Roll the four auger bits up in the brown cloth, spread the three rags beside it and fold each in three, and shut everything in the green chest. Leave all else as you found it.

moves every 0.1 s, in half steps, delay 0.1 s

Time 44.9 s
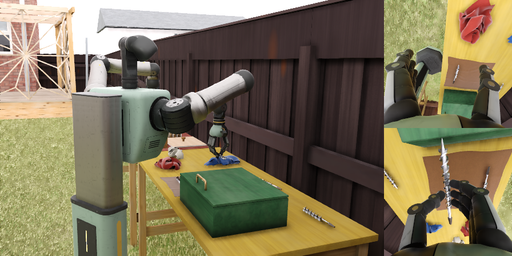C511 R536618696500600499405500468009t500486644i523512646m500512646r477512646e555524628 L451590754500600500592500538126t500576645i523426647m500426647r477426647e386509718

R421514529e457508548
R424522516
R425528505
R427532498
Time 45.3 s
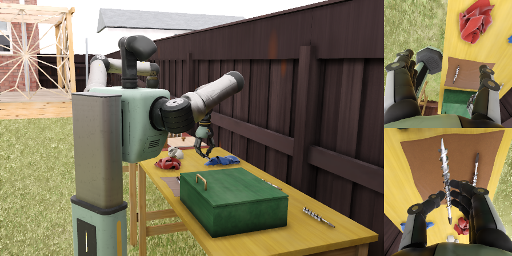C511 R518623701500600500405500469009t500486644i523512646m500512646r477512646e548527637 L451590754500600500592500538126t500576645i523426647m500426647r477426647e386509718

R432538493
R438540493
R453544496
R470550495
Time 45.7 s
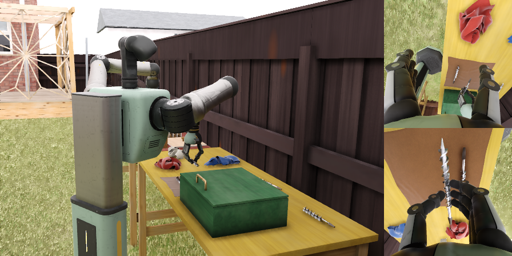C511 R505632700500600500405500469009t500486644i523512646m500512646r477512646e543533642 L451590754500600500592500538126t500576645i523426647m500426647r477426647e386509718

R486556495
R497556497
R499556496
R499554496
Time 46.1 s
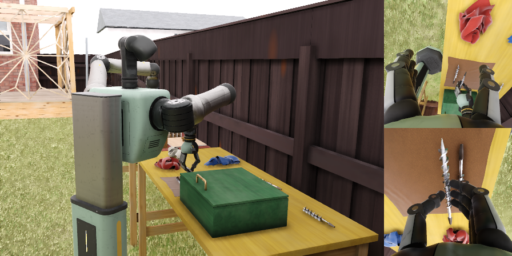C511 R503644700500600500405500469009t500486644i523512646m500512646r477512646e542541645 L451590754500600500592500538126t500576645i523426647m500426647r477426647e386509718

R501548498
R501540498
R499534496
R501530498
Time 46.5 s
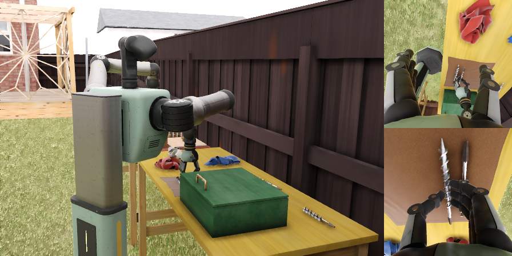C511 R503654700500600500405500469009t500486644i523512646m500512646r477512646e541547646 L451590754500600500592500538126t500576645i523426647m500426647r477426647e386509718

R501520498
R499508496
hold
hold
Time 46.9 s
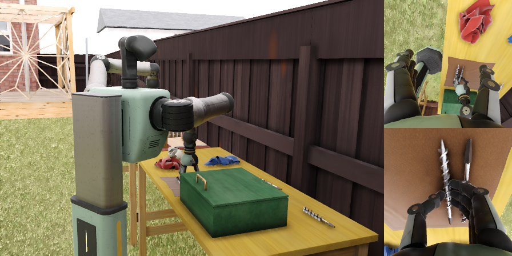C511 R503657700500600500405500469009t500486644i523512646m500512646r477512646e541549647 L451590754500600500592500538126t500576645i523426647m500426647r477426647e386509718

hold
hold
R503498497
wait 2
R501496496
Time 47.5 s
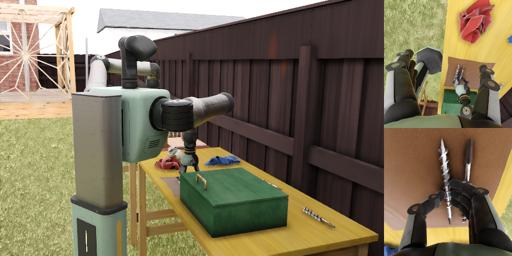C511 R504657700500600500405500469009t500486644i523512646m500512646r477512646e541549647 L451590754500600500592500538126t500576645i523426647m500426647r477426647e386509718

R501498496
hold
R499502496
R499502496499498498500
R499504498
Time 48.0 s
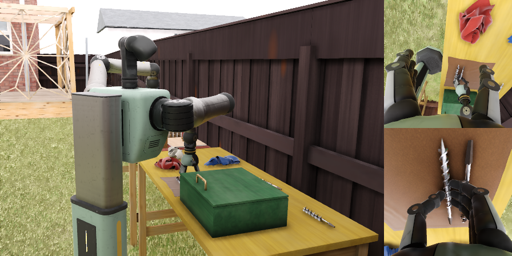C511 R504658700500600500405500469009t500486644i523512646m500512646r477512646e541550647 L451590754500600500592500538126t500576645i523426647m500426647r477426647e386509718

R501502498500500500500
R501502496
R501502496
hold
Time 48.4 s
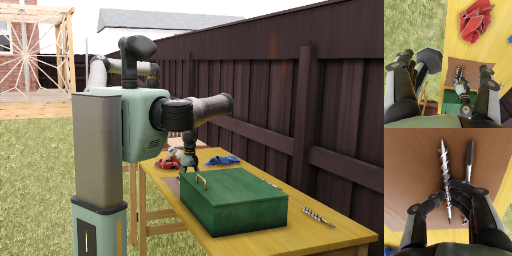C511 R503659700500600500405500468009t500486644i523512646m500512646r477512646e541550647 L451590754500600500592500538126t500576645i523426647m500426647r477426647e386509718

R499502498
R499502498
R499502496
R501504496
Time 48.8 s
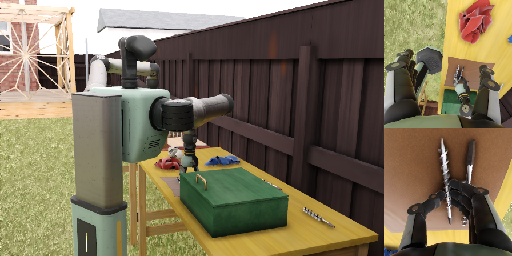C511 R503659700500600500405500468008t500486644i523512646m500512646r477512646e541551647 L451590754500600500592500538126t500576645i523426647m500426647r477426647e386509718

R501498498
hold
hold
R499498496
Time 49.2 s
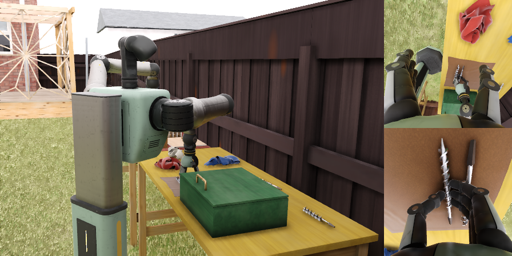C511 R504659700500600500405500468008t500486644i523512646m500512646r477512646e541551647 L451590754500600500592500538126t500576645i523426647m500426647r477426647e386509718

hold
hold
Rt500514494i500492497m500492497r500493497
Rt500507498i500497499m500496499r500497499
Rt500499500i500501500m500501500r500501500
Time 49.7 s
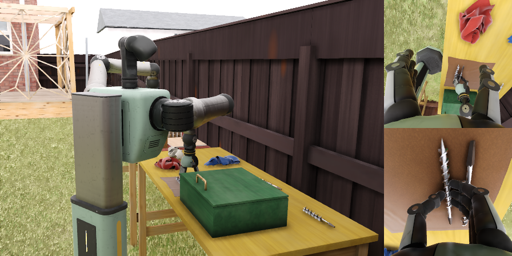C511 R503659700500600500405500468009t500485645i523512646m500512646r477512646e541551647 L451590754500600500592500538126t500576645i523426647m500426647r477426647e386509718

hold
Ri500501500r500501500
Rt500499500i500501500m500501500r500501500
Rt500498500i500502500m500502500r500502500
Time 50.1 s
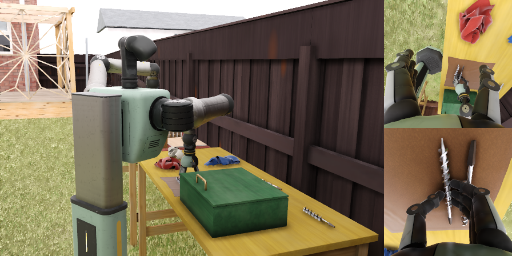C511 R503659700500600500405500468012t500483645i523514647m500514647r477514647e541551647 L451590754500600500592500538126t500576645i523426647m500426647r477426647e386509718

Rt500497500i500503500m500503500r500504500
hold
Rt500499500
hold
